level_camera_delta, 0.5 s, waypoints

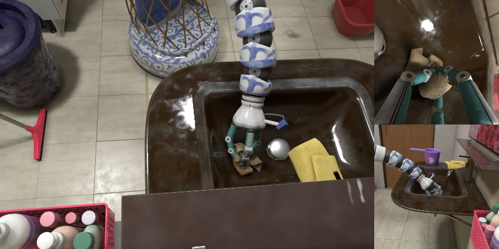R 201 748 224, -8 63 -77, -89 -39 -23, 11, tips 0 -10 146, 11 5 147, -13 12 146. Camera 1489, 5 92 39, 100 -6 0

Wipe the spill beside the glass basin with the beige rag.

R500488501500500500598t500449501i544527499m459520500
